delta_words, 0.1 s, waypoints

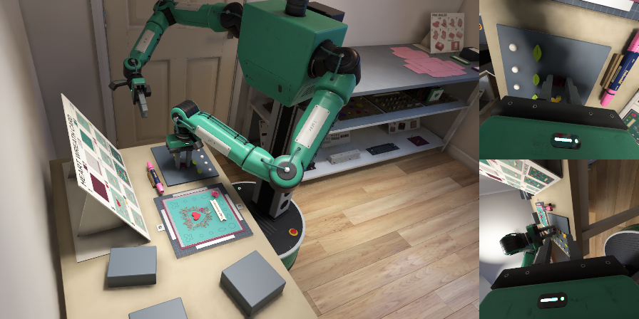R -269 722 1145, 39 44 -81, -18 90 40, 31. L -95 793 947, 0 100 0, -90 0 -44, 26. Base. Camera 1666, 9 62 78, 99 -14 0

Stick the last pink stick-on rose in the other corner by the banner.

R right 0 tipleft 1 L up 11 tipaway 0 close 6 B500500500
